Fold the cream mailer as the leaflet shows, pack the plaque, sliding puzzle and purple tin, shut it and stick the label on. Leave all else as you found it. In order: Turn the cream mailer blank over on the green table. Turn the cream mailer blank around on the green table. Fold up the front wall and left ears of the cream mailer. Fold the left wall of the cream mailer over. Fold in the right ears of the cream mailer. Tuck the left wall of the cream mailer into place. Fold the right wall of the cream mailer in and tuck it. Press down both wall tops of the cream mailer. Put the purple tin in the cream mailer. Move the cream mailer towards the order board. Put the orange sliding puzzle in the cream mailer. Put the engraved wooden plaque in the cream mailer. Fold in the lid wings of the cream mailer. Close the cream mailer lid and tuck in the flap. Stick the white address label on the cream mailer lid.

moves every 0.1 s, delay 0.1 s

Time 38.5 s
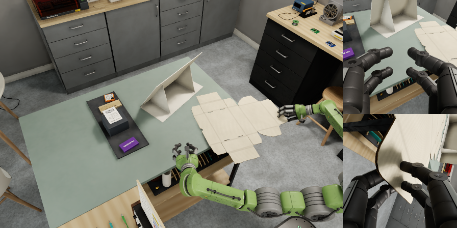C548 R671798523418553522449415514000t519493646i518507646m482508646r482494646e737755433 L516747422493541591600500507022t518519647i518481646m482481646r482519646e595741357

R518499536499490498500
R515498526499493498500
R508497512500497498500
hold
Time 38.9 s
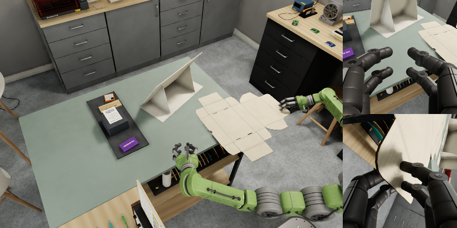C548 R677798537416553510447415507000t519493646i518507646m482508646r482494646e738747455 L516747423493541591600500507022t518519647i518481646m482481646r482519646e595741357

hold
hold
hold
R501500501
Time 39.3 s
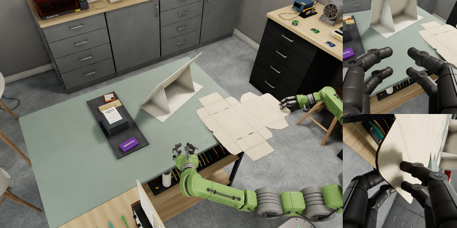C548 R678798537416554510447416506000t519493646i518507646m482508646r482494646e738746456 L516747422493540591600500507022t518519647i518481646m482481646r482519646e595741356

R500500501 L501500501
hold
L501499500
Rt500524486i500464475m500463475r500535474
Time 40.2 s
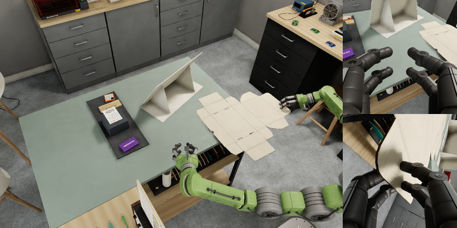C548 R678798539416553508447416505000t519493646i518507646m482508646r482494646e738745458 L516747422493540591600500507022t518519647i518481646m482481646r482519646e595741357

R503505503t500499500i500501500m500501500r500499500
R502505500500500499500t500499500m500501500r500499500
R505503499t500499500i500502500m500502500r500499500 L502499499500501501500
R524499497t500499500i500502500m500502500r500499500 L509504502502505506500
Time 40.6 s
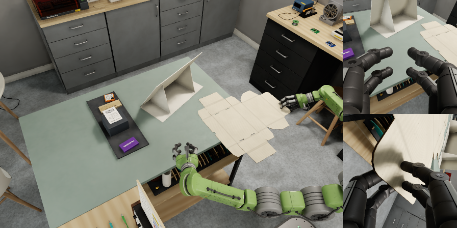C548 R680800541416554507446416504004t519490647i518509646m482510646r482491646e738743463 L516747423493541591600500507022t518519647i518481646m482481646r482519646e595741357

R544493496t500495499i500506500m500506500r500494499 L517509506504511511500
R545478497t500492499i500509500m500509500r500490499 L525515510505518517500
R532463498499501500500t500493500i500507500m500507500r500492500 L530516513506522521500
R518457498496504502500m500503500 L532519514507524522500
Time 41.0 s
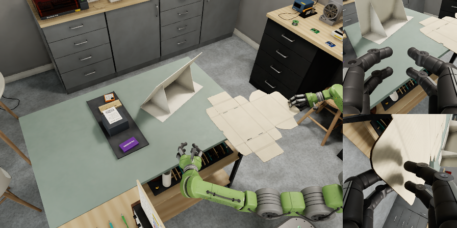C548 R694795539416554507446416505017t519483646i518516646m482517646r482485646e744743460 L524751426504535594598519489022t518519647i518481646m482481646r482519646e596745357

R509461498491509504500 L531520513508524522500
R502471498486515506500 L531520513508524522500
R499482498481520509500 L531519514507524523500
R498487497479522510500 L532517514507524523500
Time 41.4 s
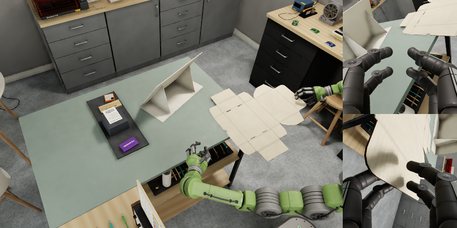C548 R697781539415551514454415526022t519480647i518518646m482518646r482482646e747740455 L538760431526529592578550462022t518519647i518481646m482481646r482519646e597748360

R498488497479523510500 L533518514507524523500
R498488497480523510500t500501500i500499500m500499500r500501500 L532518514507524522500
R498488497479524510500t500506498i500493498m500492498r500507498 L532518514507524522500
R497488497479524510500t500512496i500486495m500485495r500514495 L532518514507524523500
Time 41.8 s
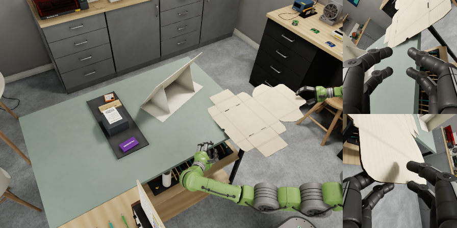C548 R696776539415544529481424562023t518479647i518518646m482520647r482483646e746742445 L552768437547531583541575449022t518519647i518481646m482481646r482519646e597749365

R497488497479523510500t500514495i500484494m500481493r500515494 L532518514507524523500
R497488497479523511500i500491496m500487495r500509496 L532517515507523523500
R497487498479524510500t500495502i500510503m500510504r500489504e495504478 L533518515507523522500e504501510
R497487498479524510500i500511504 L533519514506523522500
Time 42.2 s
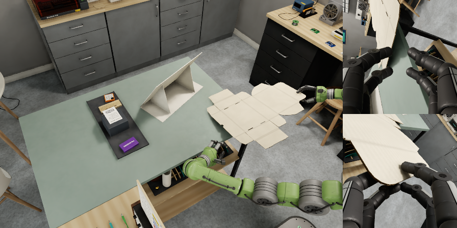C548 R695771538421543544516446582007t518487644i518510644m482507642r482494642e744741435 L565776443561540568496587452022t518519647i518481646m482481646r482519646e599749371

R497487497479524510500t501493503i500512504e495512483 L531521513506522521500e506500510
R497488497479524510500t501496501i500508502 L523530510505517516500
R497488498479524510500r500498501 L515540506503511510500
R496487498479523510500i500502500 L507542503501505505500
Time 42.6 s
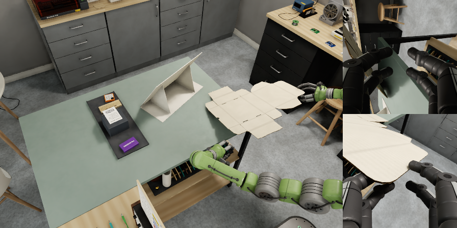C548 R694766538432547556551476582028t518479648i518523648m482517647r482483646e742744427 L577788447566552554462586465022t518519647i518481646m482481646r482519646e603751377

R497487498480522510500t500501500i500498500 L503537500
R498492498487515506500t500502500i500495499 L501522499
Rt500503500
Rt500502499
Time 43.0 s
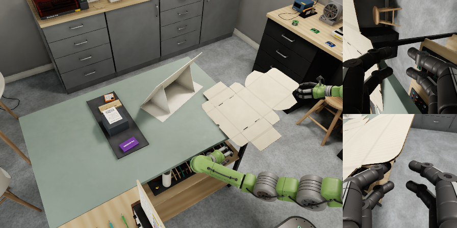C548 R692762538441553561572500569025t519480647i518521647m482518647r482482647e740740424 L577801448567553553459585467022t518519647i518481646m482481646r482519646e603753379

Rt500502499
Re499526507 Le500498501
hold
hold
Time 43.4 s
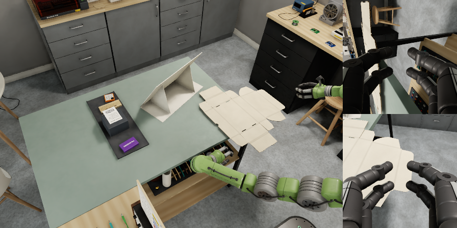C548 R693763538441553561572500569021t519482646i518519647m482518647r482482647e740744424 L578801448566553553458585467022t518519647i518481646m482481646r482519646e603753379

hold
R501499499
hold
L501499499
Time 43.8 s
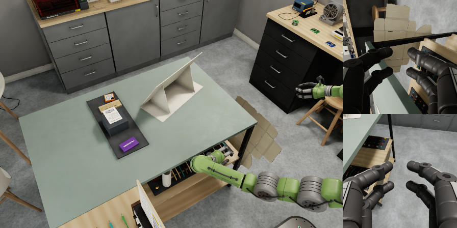C548 R692762538441553561572500569021t519482646i518519647m482518647r482482647e740747425 L577801448566553553458585466022t518519647i518481646m482481646r482519646e603753379

hold
hold
hold
hold
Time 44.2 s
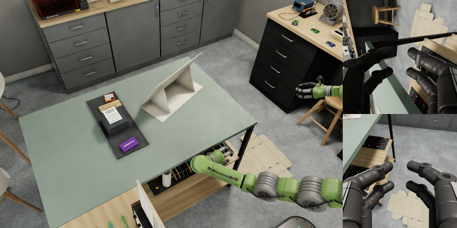C548 R692762538441553561572500569021t519482646i518519647m482518647r482482647e740747425 L577801448566553553459585466022t518519647i518481646m482481646r482519646e603752379

hold
R493504491490499503500t500498500i500501500m500502500r500498500 L506488493497502506500t500503499i500498500m500498500r500502500
R485509480478499506500t500495500i500504500m500505500r500495500e496497511 L512477488494505512500t500508499i500492500m500492500r500508500e511507497
R481515466468500506500t500495500m500505500 L519472490491508518500t500513500i500487500m500487500r500513500
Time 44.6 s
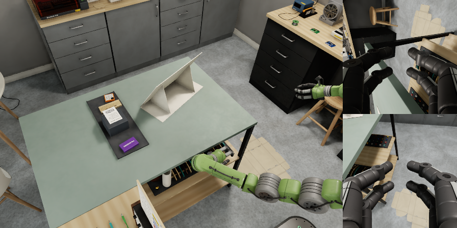C548 R690764536439557555571508569022t519481646i518519647m482519647r482481647e740746426 L578798446564558550453581465025t518520646i518480646m482480646r482520646e605754378

R482521454462501504500e494499510 L525474497489510521500t500516500i500483500m500483500r500517500e516502502
R488525445459503499500e494501507 L528482507488511523500
R497527443460504494500 L528489515487511524500
R506526444464506489500e496500499 L529493519487511524500t500502500
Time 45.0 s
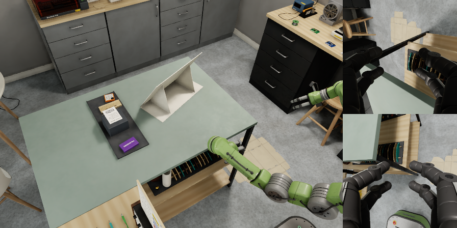C548 R683773515438576522573544552030t519477646i518523647m482523647r482477647e738746428 L588790446548582532427557463057t518537646i518464646m482464646r482536646e616756379

R513526446468507485500e496506498 L529495520487511524500
R517521457476507484500 L530495520487511524500
R517514469483506486500e498495497 L529494519488511524500
R511509482491503491500e498498500 L525496515490510520500
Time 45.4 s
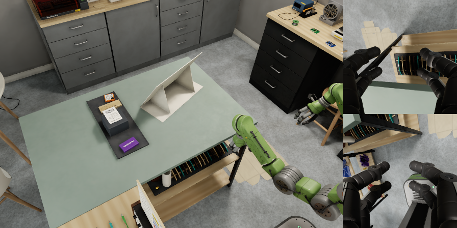C548 R688783495454589495586545525030t519477646i518523647m482523647r482477647e736746426 L599788453519598510407521469060t518538646i518462646m482462646r482538646e628754387

L519496511492507515500
R500500499499500499500 L510498506495504509500
hold
hold
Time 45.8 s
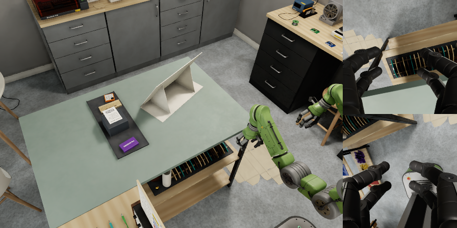C548 R690785492459591490588542521030t519477646i518523647m482523647r482477647e736745426 L605788457499600500403499476060t518538646i518462646m482462646r482538646e637753392

R500499498 L500499499
hold
B501497501
B502491502
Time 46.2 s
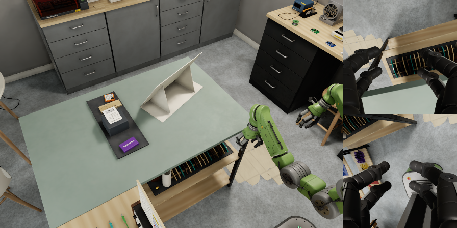C548 R690785492459591490588542521030t519477646i518523647m482523647r482477647e736745426 L605788457500600500403500476060t518538646i518462646m482462646r482538646e637753393

B504484504
B505477505
B507471507
B508465508
